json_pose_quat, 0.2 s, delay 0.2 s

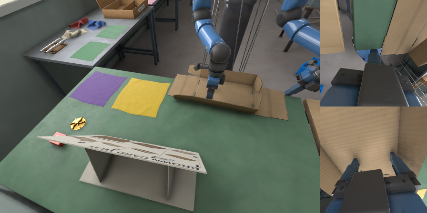R 446 -67 15, 0 0 -100, 100 -5 0, 94. L 347 296 1, -2 -42 -91, -4 -91 42, 0. Base. Camera 1029 -94 578, -59 -27 -76, -32 94 -9
{"right": {"position": [0.446, -0.067, 0.015], "rotation": [0.000, 0.725, 0.689, 0.000], "gripper": 0.094}, "left": {"position": [0.347, 0.296, 0.001], "rotation": [0.214, 0.976, -0.024, -0.005], "gripper": 0.000}, "base": [0.000, 0.000, 0.000]}

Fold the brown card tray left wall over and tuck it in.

{"right": {"position": [0.447, -0.067, 0.013]}, "left": {"position": [0.347, 0.295, -0.002], "rotation": [0.217, 0.976, -0.025, -0.008]}}
